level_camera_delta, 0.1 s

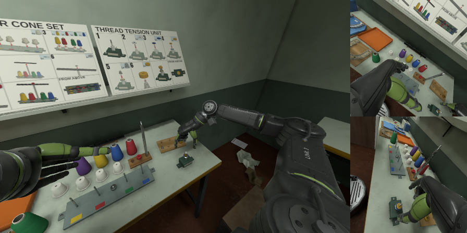R 49 421 429, -4 98 -18, -100 -4 1, 53, tips 15 0 124, 15 92 126, 6 44 74, -10 40 66, -21 39 60. L -208 216 198, 43 58 69, 90 -36 -25, 96, tips 15 12 123, 21 -106 124, 4 -106 125, -13 -107 122, -28 -104 102. Base. Camera 1321, 0 50 86, 100 0 0

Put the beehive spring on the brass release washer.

R479498515512497501486t500512500i500490500m500499500r500500500l500500500 L500500500500500500500 B500500500
